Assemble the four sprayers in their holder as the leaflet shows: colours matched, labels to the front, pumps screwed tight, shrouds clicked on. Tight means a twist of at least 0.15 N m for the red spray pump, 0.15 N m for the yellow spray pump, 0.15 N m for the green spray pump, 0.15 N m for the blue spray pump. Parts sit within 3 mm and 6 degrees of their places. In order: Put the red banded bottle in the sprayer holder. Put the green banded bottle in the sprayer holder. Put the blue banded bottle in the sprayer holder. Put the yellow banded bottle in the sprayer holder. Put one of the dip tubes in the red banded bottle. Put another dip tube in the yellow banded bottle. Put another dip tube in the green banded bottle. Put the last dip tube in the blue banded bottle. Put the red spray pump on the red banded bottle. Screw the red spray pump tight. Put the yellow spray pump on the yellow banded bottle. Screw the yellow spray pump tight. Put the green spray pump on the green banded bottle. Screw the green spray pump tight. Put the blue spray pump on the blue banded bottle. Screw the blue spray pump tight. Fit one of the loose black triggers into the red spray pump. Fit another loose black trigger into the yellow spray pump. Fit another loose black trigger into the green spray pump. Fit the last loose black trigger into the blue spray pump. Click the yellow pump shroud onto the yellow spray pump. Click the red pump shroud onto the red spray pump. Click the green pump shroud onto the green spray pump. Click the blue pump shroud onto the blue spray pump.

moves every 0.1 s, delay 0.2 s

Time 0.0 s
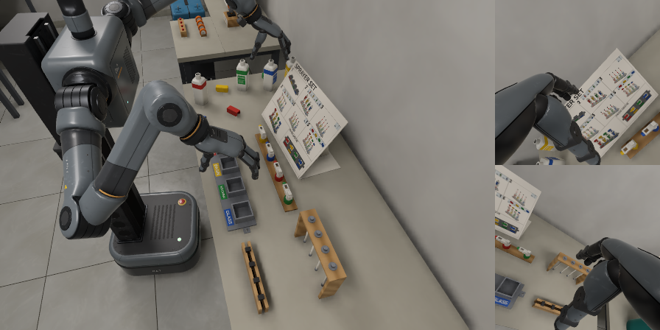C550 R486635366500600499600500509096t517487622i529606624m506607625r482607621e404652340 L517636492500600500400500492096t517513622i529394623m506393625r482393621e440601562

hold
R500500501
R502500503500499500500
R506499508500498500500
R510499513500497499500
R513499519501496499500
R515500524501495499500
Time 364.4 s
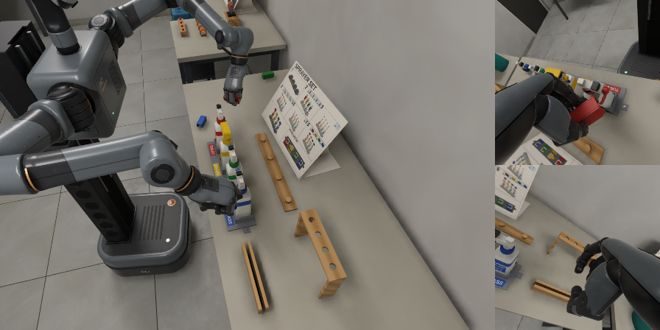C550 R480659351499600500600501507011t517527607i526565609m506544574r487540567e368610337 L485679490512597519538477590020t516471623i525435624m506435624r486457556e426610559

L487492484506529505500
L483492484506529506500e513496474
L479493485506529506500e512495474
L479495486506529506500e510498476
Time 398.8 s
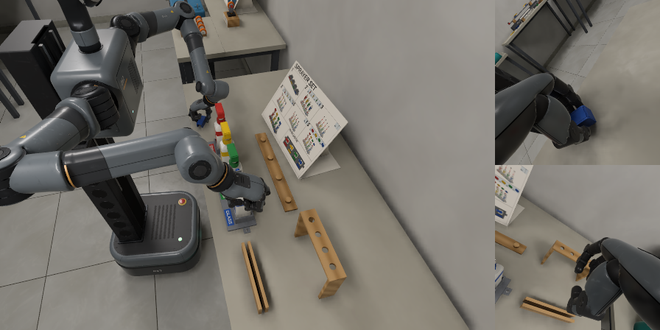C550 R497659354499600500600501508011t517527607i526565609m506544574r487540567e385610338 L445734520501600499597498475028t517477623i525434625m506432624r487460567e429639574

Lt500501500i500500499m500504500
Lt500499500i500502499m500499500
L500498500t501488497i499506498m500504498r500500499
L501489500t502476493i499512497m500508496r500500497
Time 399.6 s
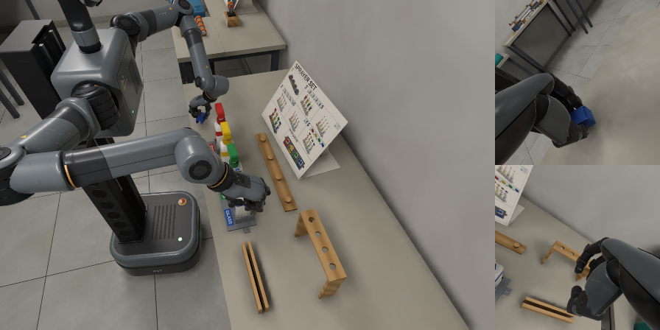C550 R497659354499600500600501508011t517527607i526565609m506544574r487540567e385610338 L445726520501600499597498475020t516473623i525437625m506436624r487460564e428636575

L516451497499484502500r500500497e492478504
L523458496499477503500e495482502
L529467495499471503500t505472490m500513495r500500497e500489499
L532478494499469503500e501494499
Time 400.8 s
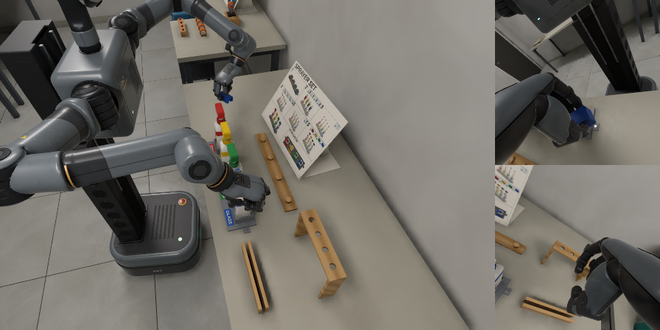C550 R497658354499600500600501508011t517527607i526565609m506544574r487540567e385610338 L474691510493600494561509579020t517473623i525438625m506437624r486458556e426621577

L516491481501469504500
L515491480501469504500
L515491479501468504500e496487500
L514491479502468504500
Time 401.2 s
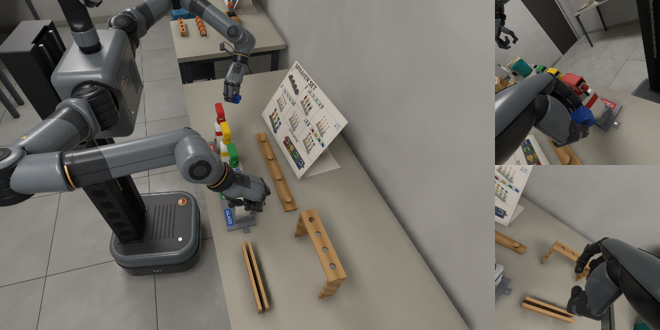C550 R497659354499600500600501508011t517527607i526565609m506544574r487540567e385610338 L481687502490599492517510598020t517473623i525438625m506437624r486457556e424619577

L514491478502469505500
L513491477502470505500
L513491477503470505500
L513491477503469505500e507477488
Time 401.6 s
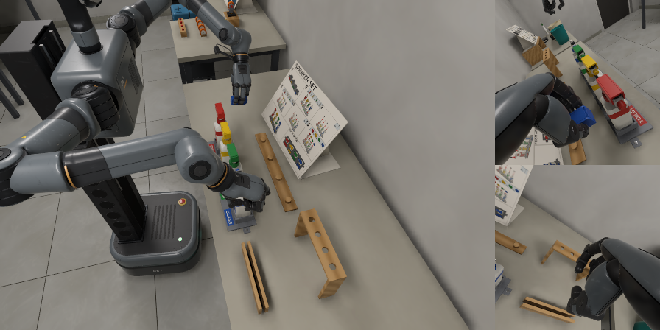C550 R497659354499600500600501508011t517527607i526565609m506544574r487540567e385610338 L488683492486598489468506595020t517473623i525438625m506437624r486457556e424613576

L512491477503469505500e510475484
L512491476504470505500
L512491476504470506500
L512492477504469506500
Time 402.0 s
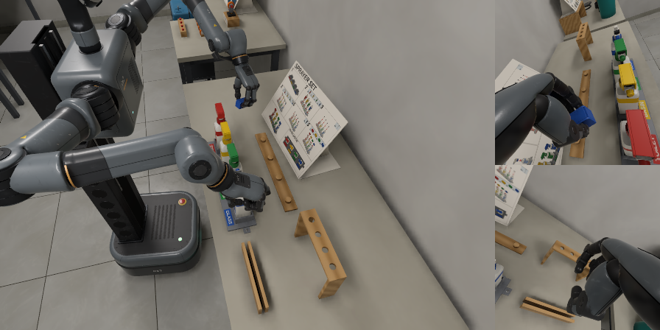C550 R497658354499600500600501508011t517527607i526565609m506544574r487540567e385610338 L494679482483598486429497570020t517473623i525438625m506437624r486457556e428604571

L513491477505469506500
L513491477505469506500e521487468
L514491477505470507500
L513491477505470507500
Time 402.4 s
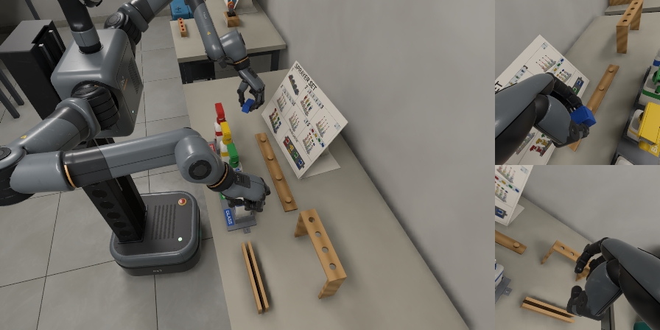C550 R497659354499600500600501508011t517527607i526565609m506544574r487540567e385610338 L500675472479596483406485530020t517473623i525438625m506437624r486457556e436598561

L513491477506470507500
L514490477506470507500e517490453
L514491477506470508500e515493451
L513493477506471508500e514500451
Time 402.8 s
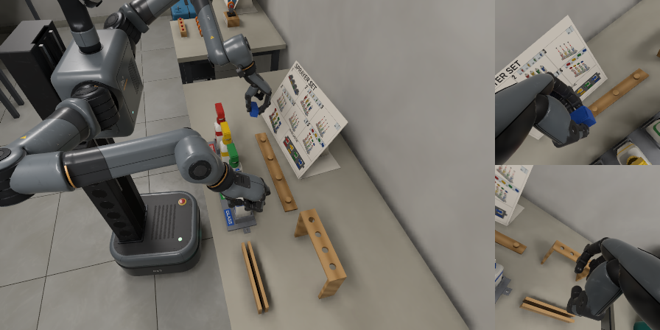C550 R497659354499600500600501508011t517527607i526565609m506544574r487540567e385610338 L506671461477595481405473483020t517473623i525438625m506437624r486457556e445594544

L511498479506474508500e512505453
L508507486504482505500
L504514492502490502500
L501511498
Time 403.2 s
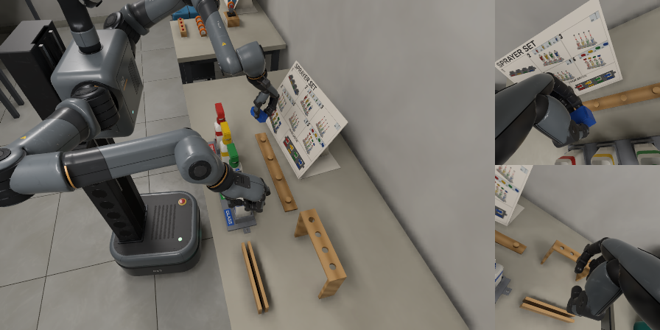C550 R497659353499600500600501508011t517527607i526565609m506544574r487540567e385610338 L511669452473594478425465444020t517473623i525438625m506437624r486457556e451593523

L500504501500499500500
L500500501
hold
B500500499
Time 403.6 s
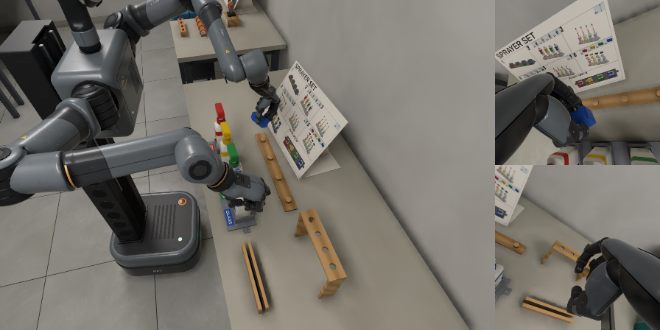C550 R497659354499600500600501508011t517527607i526565609m506544574r487540567e385610338 L511673451473594477429465439020t517473623i525438625m506437624r486457556e453596518

B500500492
B500500477
R499500499 B500500460
L499499497 B500500446
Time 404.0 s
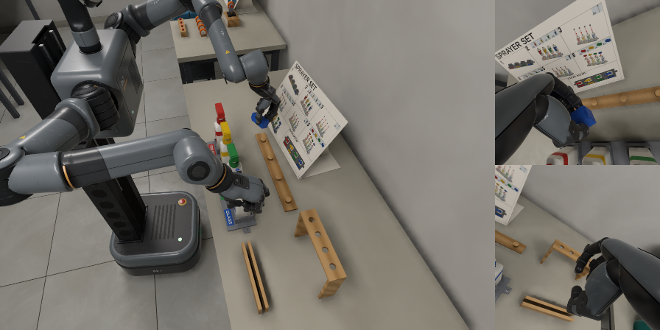C550 R496659352499600500600501507011t517527607i526565609m506544574r487540567e384610338 L512673449473594477428465440020t517473623i525438625m506437624r486457556e453596517

R498500497 B500500437
R498500498 L499500498 B500500432
B500500432
B500500435
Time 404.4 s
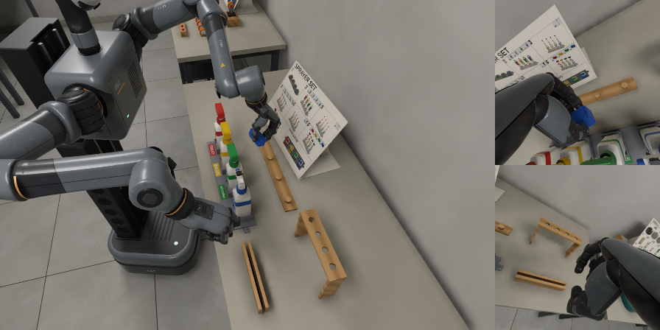C550 R475659332499600501599501490011t517527607i526565609m506544574r487540567e365610337 L508673424470594482419465453020t517473623i525438625m506437624r486457556e461596504

B500500441
B500500452
B500500466
R501500502 L501500502 B500500483
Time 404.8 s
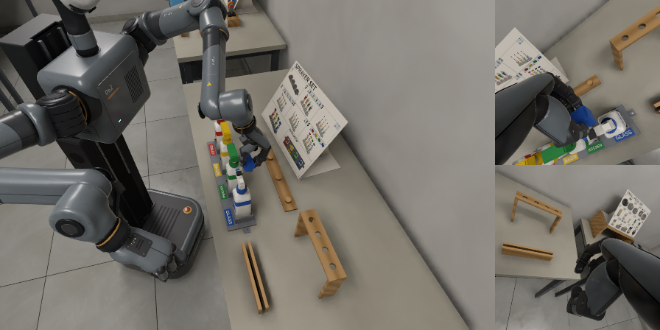C550 R449659314499600501596501471011t517527607i526565609m506544574r487540567e341610340 L498673398467594489411465470020t517473623i525438625m506437624r486457556e468596484

R502499502
R503499502 L502500503
hold
hold
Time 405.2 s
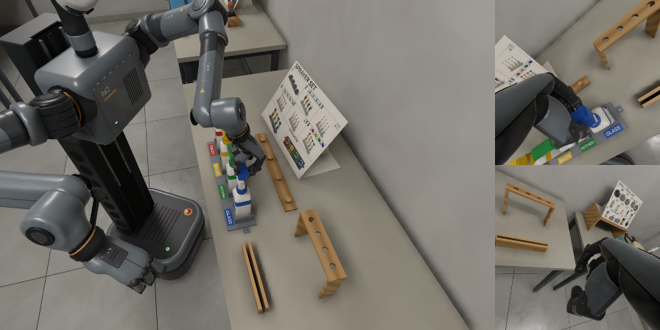C550 R442659310499600501594501466011t517527607i526565609m506544574r487540567e333610343 L495673392467594490410465474020t517473623i525438625m506437624r486457556e470596478

hold
hold
hold
hold
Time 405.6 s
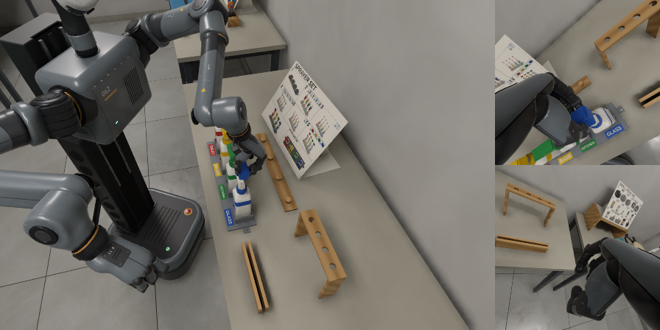C550 R443659310499600501594501466011t517527607i526565609m506544574r487540567e334610342 L495673393467594490410465474020t517473623i525438625m506437624r486457556e470596479

L500501500503500499500
L499501498506501498500
L498502497509502497500
L499504497511502496500
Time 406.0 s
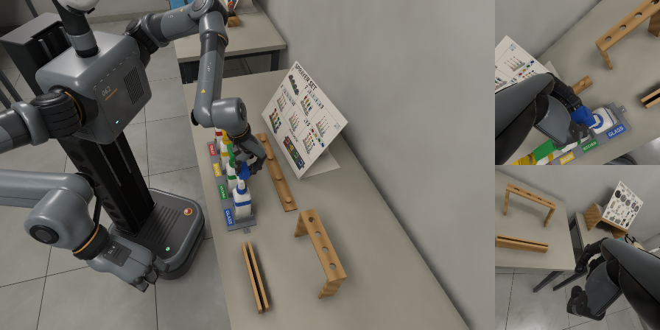C550 R443659311499600501594501466011t517527607i526565609m506544574r487540567e334610342 L496673393467594493410467473020t517473623i525438625m506437624r486457556e469596478

L499505497512502495500
L499505497512502495500
L499507498509502497500
L499509499505501499500
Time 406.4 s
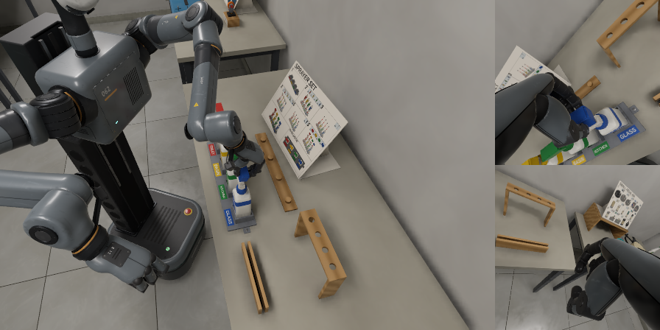C550 R443659310499600501594501466011t517527607i526565609m506544574r487540567e334610342 L495675392473596510407477471020t517473623i525438625m506437624r486457556e466598468

L500507500
hold
hold
hold
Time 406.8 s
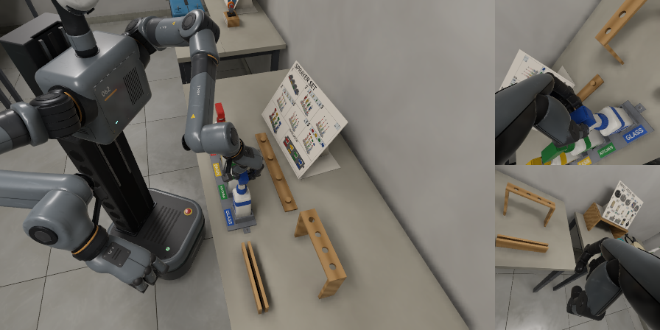C550 R443659310499600501594501466011t517527607i526565609m506544574r487540567e334610342 L495678392475595517406481471020t517473623i525438625m506437624r486457556e464601463

L500501501499499499500
L500502501499498498500
L500502501499498498500
L500502501
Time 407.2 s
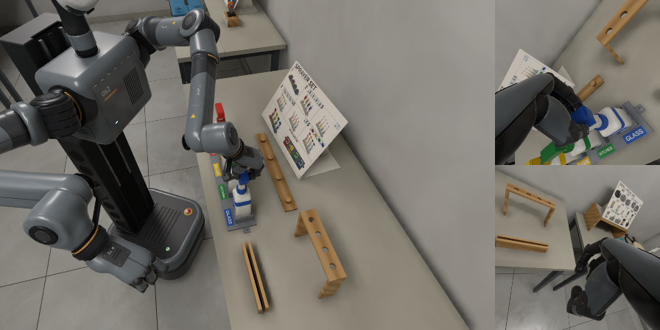C550 R443659310499600501594501466011t517527607i526565609m506544574r487540567e334610342 L495679392476596516406481470020t517473623i525438625m506437624r486457556e464601463

L500504501499499499500
L500505501
L500505500500500500500
L499504500
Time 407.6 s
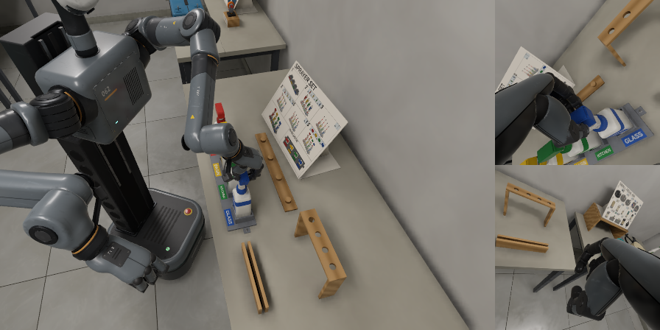C550 R443659310499600501594501466011t517527607i526565609m506544574r487540567e334610342 L495680392477596514407483468020t517473623i525438625m506437624r486457556e464601464

L498503500
L497503500
L497503500
L498502500500501498500
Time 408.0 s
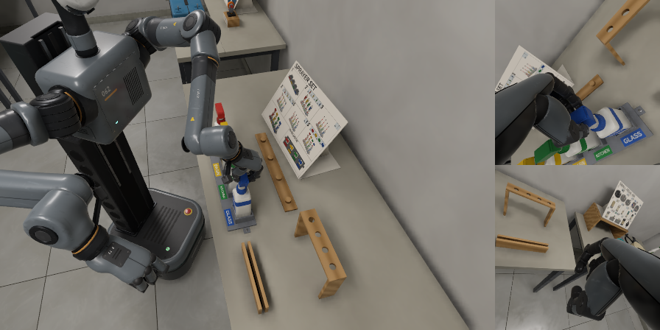C550 R443659310499600501594501466011t517527607i526565609m506544574r487540567e334610342 L495682392477596514407483468020t517473623i525438625m506437624r486457556e464602463

L498502500499502495500e496492499
L498502500498502491500
L497503502497502488500
L497504503495502488500
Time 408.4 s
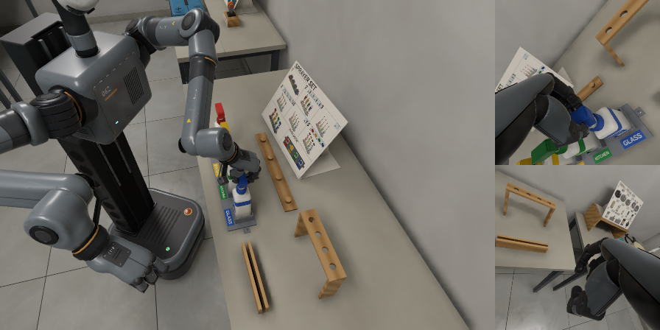C550 R443659310499600501594501466011t517527607i526565609m506544574r487540567e334610342 L494683392483598514405488470020t517473623i525438625m506437624r486457556e464601463

L498505504491501490500
L498505504490500494500
L499505504492500497500
L499505503495500499500
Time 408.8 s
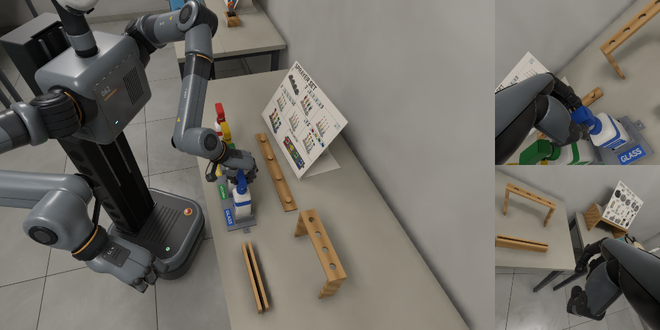C550 R442659310499600501594501466011t517527607i526565609m506544574r487540567e334610342 L493685393499600504404501473020t517473623i525438625m506437624r486457556e463596465

L499504501
L500505500500500500500
hold
L500504501
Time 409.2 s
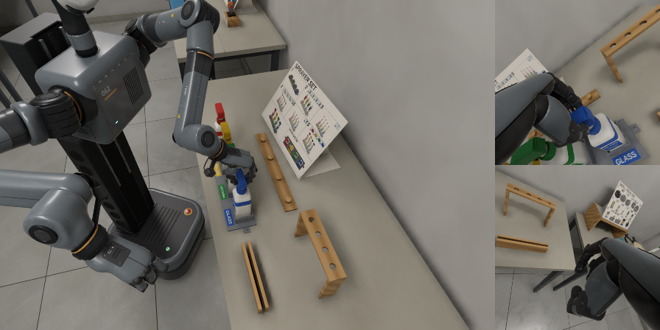C550 R442658311499600501594501466011t517527607i526565609m506544574r487540567e334610342 L493686393502600498404501473020t517473623i525438625m506437624r486457556e464595468

L500502501
L500499500
L500498500
L500496500
hold
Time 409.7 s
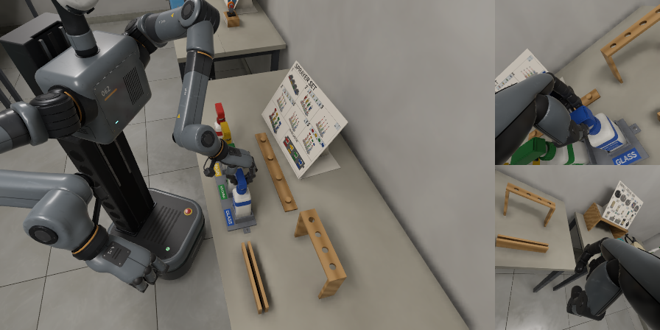C550 R443659311499600501594501466011t517527607i526565609m506544574r487540567e334610342 L493686394502600498404501473020t517473623i525438625m506437624r486457556e464595468

hold
hold
hold
L501501501
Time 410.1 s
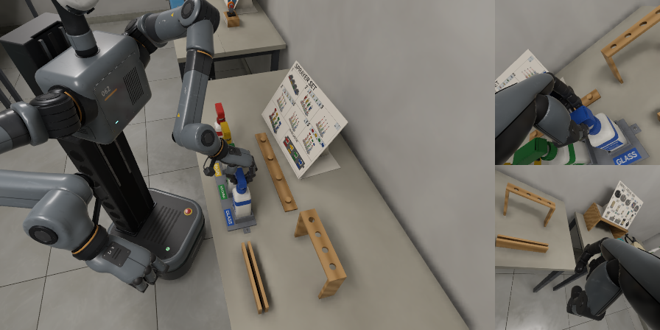C550 R443659310499600501594501466011t517527607i526565609m506544574r487540567e334610342 L493685394501600498404501473020t517473623i525438625m506437624r486457556e464594469

L501501502
L501502501
L500502501
hold
L500500500
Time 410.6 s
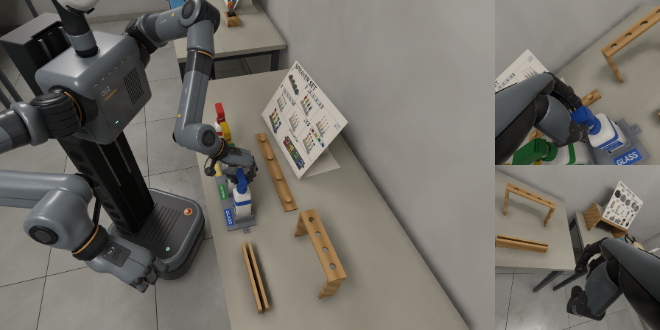C550 R443659310499600501594501466011t517527607i526565609m506544574r487540567e334610342 L494686394501600498404501473020t517473623i525438625m506437624r486457556e464595469

hold
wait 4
L499501501
hold
L500500501
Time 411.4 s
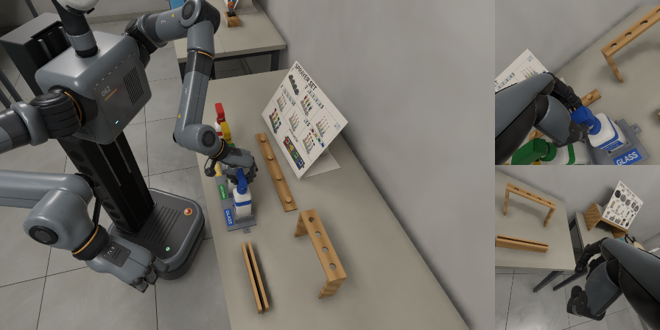C550 R443659310499600501594501466011t517527607i526565609m506544574r487540567e334610342 L494686394501600498404501473020t517473623i525438625m506437624r486457556e464595469

hold
hold
hold
hold
hold
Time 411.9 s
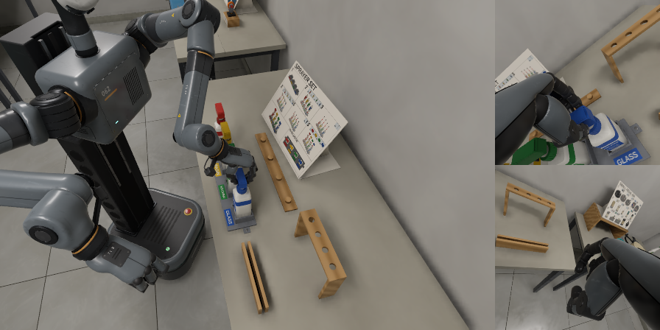C550 R443659310499600501594501466011t517527607i526565609m506544574r487540567e334610342 L493686394501600498404501473020t517473623i525438625m506437624r486457556e464595469

Lt502485496i499508497m500507497
Lt501500500i500501500m500501500
Lt500501500i500499500m500499500
Lt500501500i500498500m500498500
L500501500t500501500i500498500m500497500
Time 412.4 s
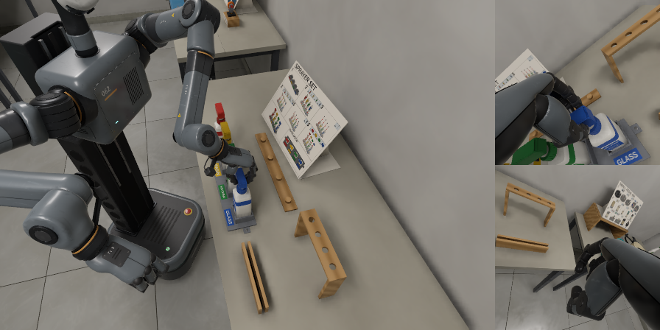C550 R443659310499600501594501466011t517527607i526565609m506544574r487540567e334610342 L493686394501600498404501473022t517475623i525437625m506437624r486457556e464595469

Lt500502500i500497500m500497500
Lt500508500i501489500m500491500r500502504
Lt500512500i501485500m500487500r500503506
Lt500515500i502482500m500483500r500502507
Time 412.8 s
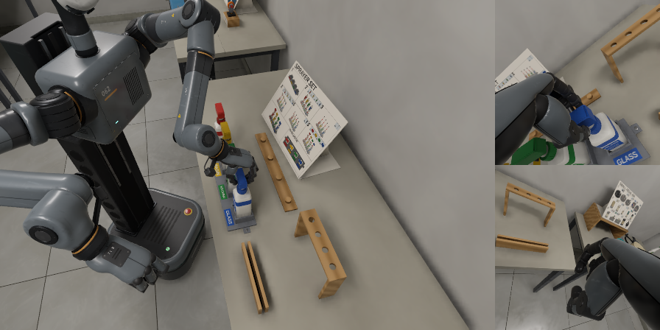C550 R443659310499600501594501466011t517527607i526565609m506544574r487540567e334610342 L493686394501600498404501473027t517477623i525434625m506433624r486457556e464595469

Lt500517500i502483500m500482500r500501506
Lt500515500i501484500m500483500r500500505
hold
hold
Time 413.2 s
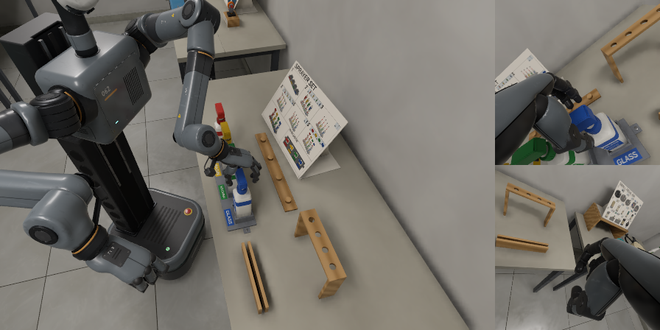C550 R443659310499600501594501466011t517527607i526565609m506544574r487540567e334610342 L493686394501600498404501473065t517494624i527413625m506413624r487460564e464595469

hold
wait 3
L500499500
L500498500
L500498500
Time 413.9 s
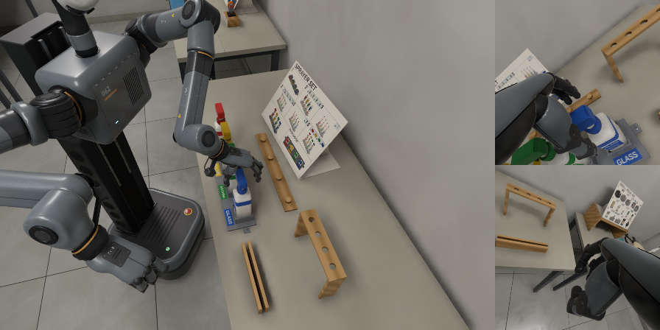C550 R443659310499600501594501466011t517527607i526565609m506544574r487540567e334610342 L493686394501600498404501473081t517502623i528405625m506405624r487460566e464595469

L500493501
L500485501
L498476506e496484509
L494470517e495476519
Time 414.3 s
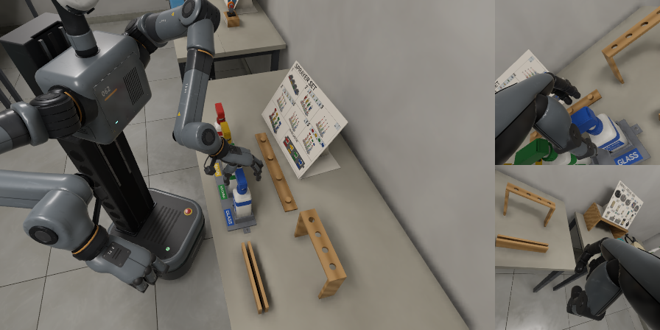C550 R443659310499600501594501466011t517527607i526565609m506544574r487540567e334610342 L494684394501600498404501473081t517502623i528405625m506405624r487460566e464594469

L491468527501500501500e496474529
L489469533e497475534
L489470536e496476537
L489471537501500501500e494478539
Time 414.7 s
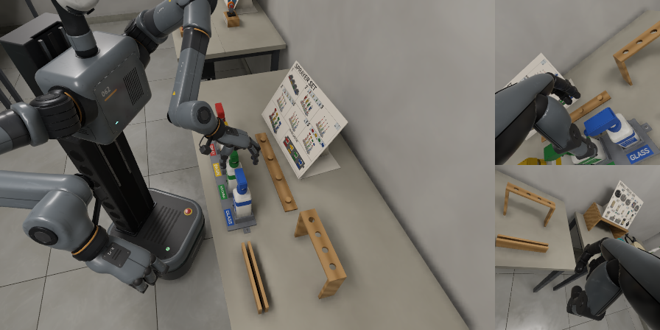C550 R442659310499600501594501466011t517527607i526565609m506544574r487540567e334610342 L491671403501600498404501473081t517502623i528405625m506405624r487460566e463585478

L488473537e492482540
L488476537501500501500e491485540
L491487530
L495503518501500501500
